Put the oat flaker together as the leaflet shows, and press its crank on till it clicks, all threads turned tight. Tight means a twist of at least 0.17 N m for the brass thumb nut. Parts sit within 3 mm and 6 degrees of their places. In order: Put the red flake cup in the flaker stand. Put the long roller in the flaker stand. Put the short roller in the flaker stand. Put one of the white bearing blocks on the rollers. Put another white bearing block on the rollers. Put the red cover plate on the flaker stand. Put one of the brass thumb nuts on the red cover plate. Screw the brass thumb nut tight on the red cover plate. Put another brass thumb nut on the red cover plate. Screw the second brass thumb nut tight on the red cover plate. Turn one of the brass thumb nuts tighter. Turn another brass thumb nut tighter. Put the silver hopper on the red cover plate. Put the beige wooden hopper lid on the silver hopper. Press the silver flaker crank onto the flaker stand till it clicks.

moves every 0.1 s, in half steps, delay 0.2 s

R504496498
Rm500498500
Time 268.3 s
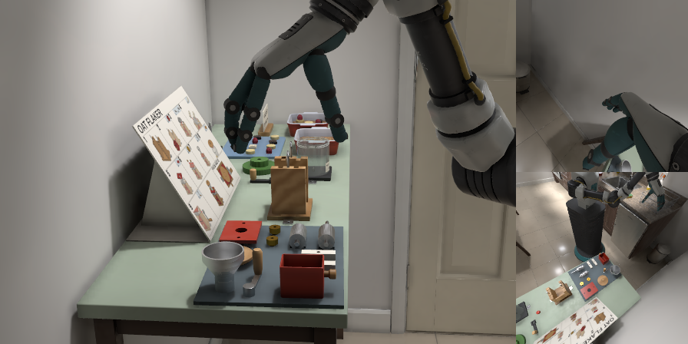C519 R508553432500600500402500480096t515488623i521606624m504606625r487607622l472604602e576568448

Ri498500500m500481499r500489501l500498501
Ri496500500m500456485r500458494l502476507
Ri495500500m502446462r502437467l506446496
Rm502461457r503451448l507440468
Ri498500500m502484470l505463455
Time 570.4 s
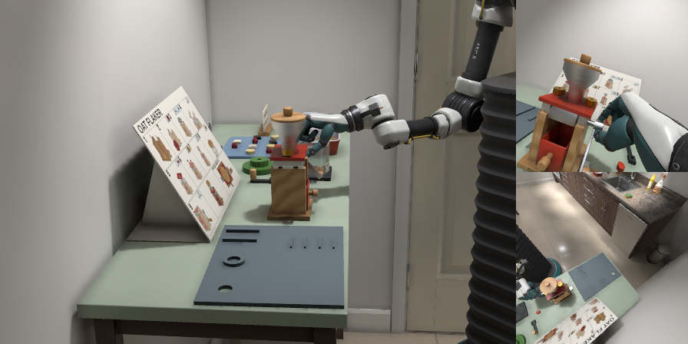C519 R524622644442574466419443515005t514533624i517563626m506545563r490543556l478541551e639613696

hold
R502496507
hold
R502498504500502500500
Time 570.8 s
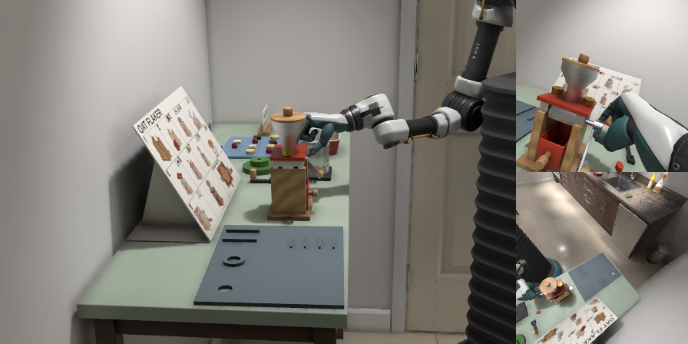C519 R524622645442574466419443514006t515533624i515562625m506545563r490543556l478541551e639613699

Ri504480492
hold
hold
R503496497500502503500t504522492i501481493
R501496493500502506500t504521492i501482493
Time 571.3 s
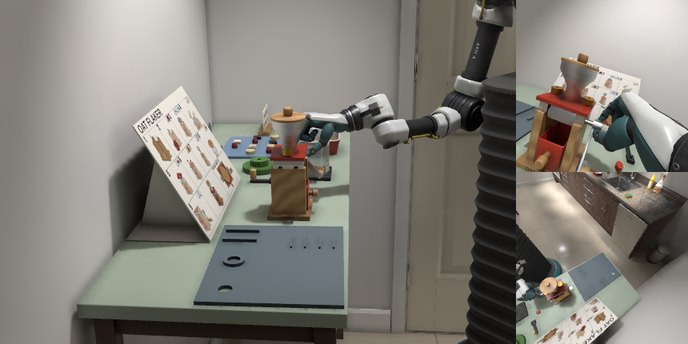C519 R524622646442574466419443515006t516532624i517562625m506545563r490543556l478541551e639613699

R502496494502502510500
R503498497502500513500t506520493i502484494
R503498497501500517500
R503498497503502518500t506519494i502484495
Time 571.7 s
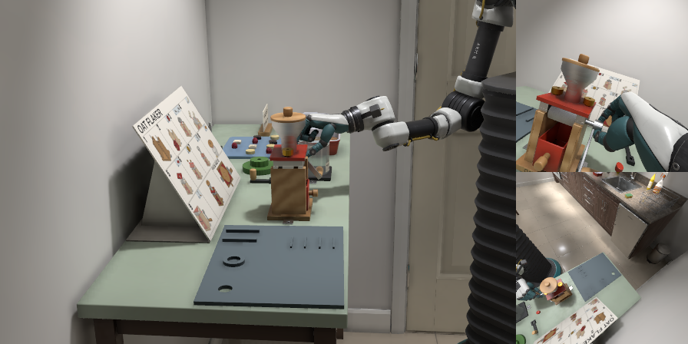C519 R524622645439572467422440515006t515532624i516562625m506545563r490543556l478541551e640613699

R504500498503502521500i502485495
R504500498503500521500
R504500498503500524500
R503500497503500524500
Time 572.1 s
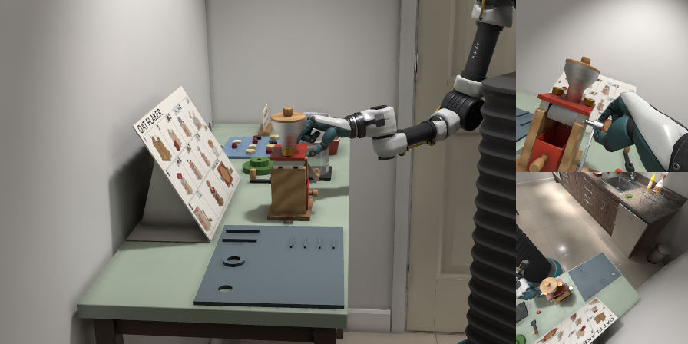C519 R524622645431565469429431514006t514532624i515562625m506545563r490543556l478541551e639613702

R503500497503500524500
R503502497503500524500
R503502497503502524500
R503502497503502524500
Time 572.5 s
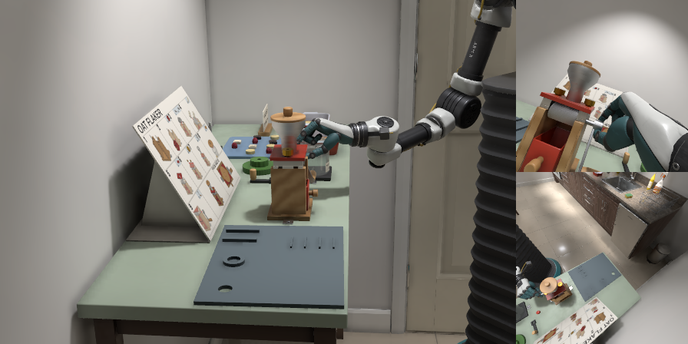C519 R524622645420553471442419511006t514533624i515562625m506545563r490543556l478541551e637612707

R503502497503502524500
R503502497503500524500
R501500498503500524500
R500500497503500521500
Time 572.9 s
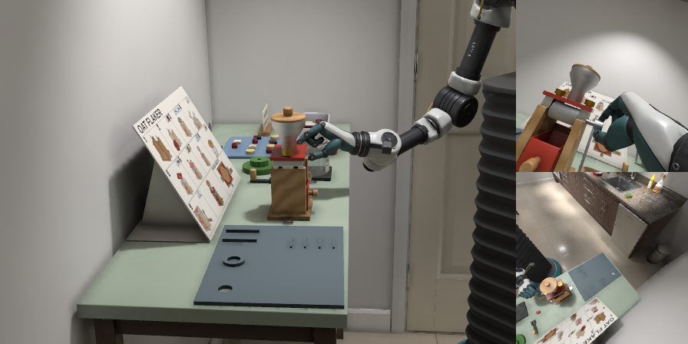C519 R524622645412540473456411510006t515533624i515563625m506545563r490543556l478541551e635611707

R500500497503502518500
R501500498500502516500
R501500498499500513500
R501498498501500508500
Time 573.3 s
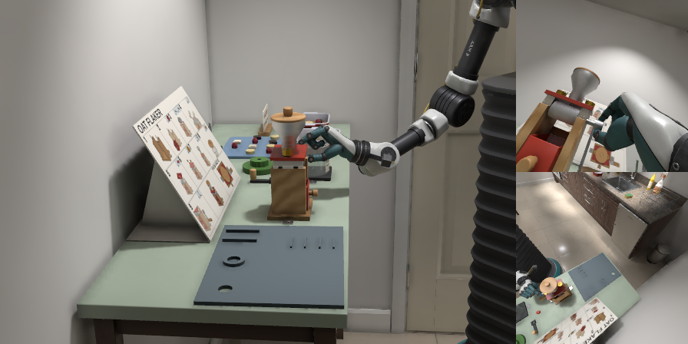C519 R524622645408529474468406508006t515533624i515563625m506545563r490543556l478541551e633611706

R501498498
R501498498500500503500
hold
hold
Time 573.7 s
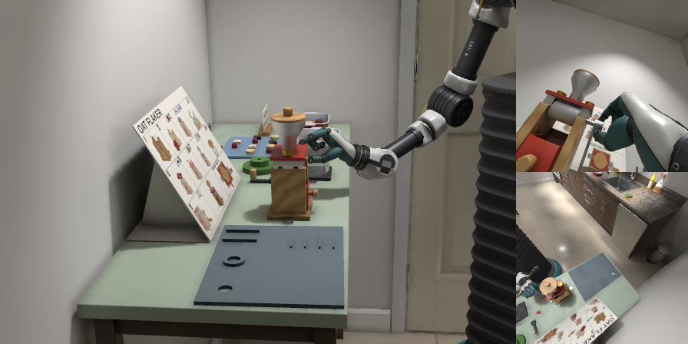C519 R524622645406523474474404507006t515533624i515563625m506545563r490543556l478541551e632611705

hold
Rt504509498i501492498
Rt501500500i500499500
Rt500498500i500502500
Rt500496500i500504500
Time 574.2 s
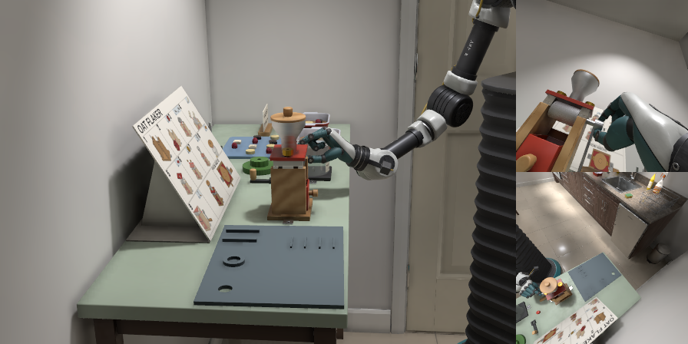C519 R524622645406523474475404507006t515533624i515563626m506545563r490543556l478541551e632610705

Rt501490500i500509500m500500502r500499502l500499502
Rt501489500m500497504r501497503l501497503
Rt501490500i500503500m500498508r500499505l501498505
Rm500499507r500499503
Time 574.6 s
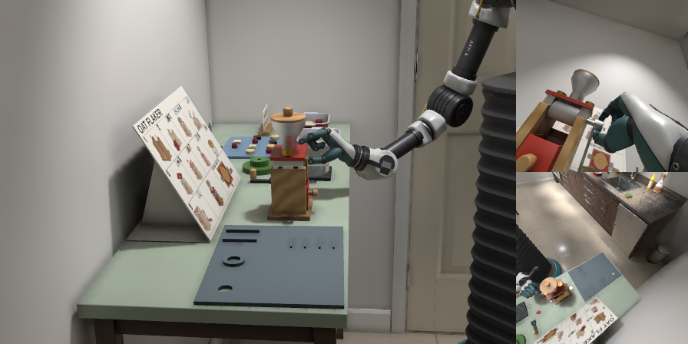C519 R524623645406523474475404507014t514528624i515568626m506545563r490543556l478541551e632610705

Rm500501506r500500502
Rt502498500m500500502r500500502l500500502
R512494505t502499500m500501502r500500502
R529488515500500497500t502500500r500500502l500500502
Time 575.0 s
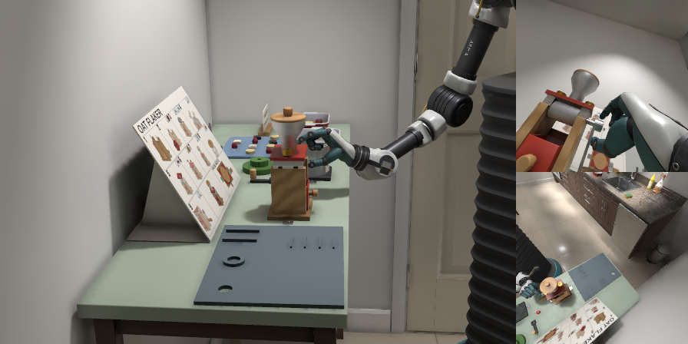C519 R524622645406523474475404507023t514519624i515572626m506543572r490541561l479539556e632610705

R546476527499502492500r500500502
R558458534497502482500t500503500m500500501r500500502l501500502
R562444536495500472500t499503500m500500501r500500502
R563438531495500466500
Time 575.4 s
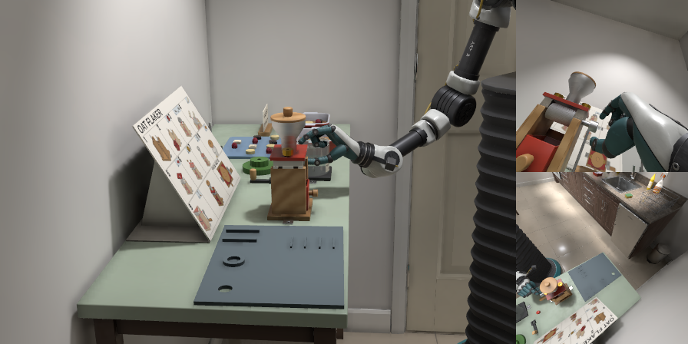C519 R529621648407525474472404508024t516519624i515572626m506543573r490541564l478539558e637611709

R557442526496500468500
R545452521497500473500
R528468514499500483500
R512484505499500492500
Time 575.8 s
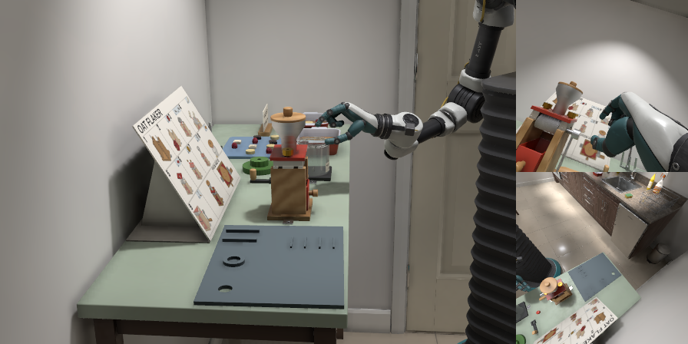C519 R541611654414543473453412510021t515522624i515572626m506543574r490541566l479539560e651612719

R503494500
hold
hold
hold
